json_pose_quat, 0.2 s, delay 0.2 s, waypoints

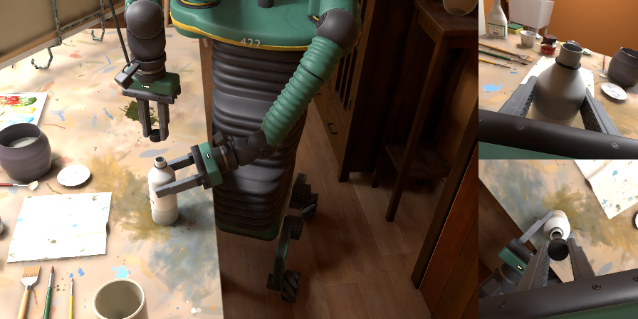R 635 -106 266, -1 0 -100, -1 -100 0, 29. L 638 -109 121, 49 -84 -25, -86 -50 0, 61. Camera 1477 291 944, -75 -18 -63, -26 97 3
{"right": {"position": [0.635, -0.106, 0.266], "rotation": [0.002, -1.000, 0.004, 0.003], "gripper": 0.029}, "left": {"position": [0.638, -0.109, 0.121], "rotation": [0.306, 0.687, -0.394, 0.528], "gripper": 0.061}}

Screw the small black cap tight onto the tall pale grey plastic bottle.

{"right": {"position": [0.634, -0.102, 0.237], "rotation": [0.001, -1.000, 0.003, 0.001], "gripper": 0.021}, "left": {"position": [0.638, -0.109, 0.120], "rotation": [0.303, 0.689, -0.395, 0.527], "gripper": 0.056}}
